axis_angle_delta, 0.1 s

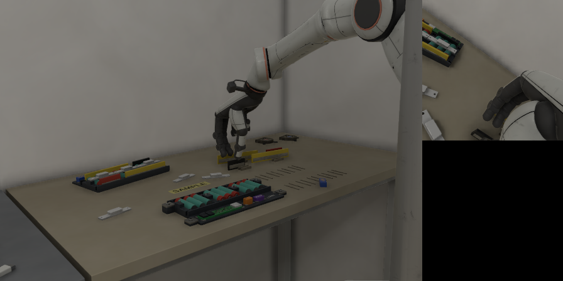R 696 382 855, 0 0 -100, 77 63 0, 29, tips 21 41 177, 34 92 179, 9 92 178, -14 57 94, -30 56 84. Base. Camera -518 355 1149, 98 7 -21, 7 -100 -3

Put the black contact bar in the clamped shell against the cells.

position: 0.1 0.0 -0.7; gripper: 1.9; thumb: 0.0 0.5 0.0; index: 0.0 -0.6 0.0; middle: 0.0 -0.5 0.0; ring: 0.0 0.0 0.0; little: 0.0 0.0 0.0
base: 0.0 0.0 0.0
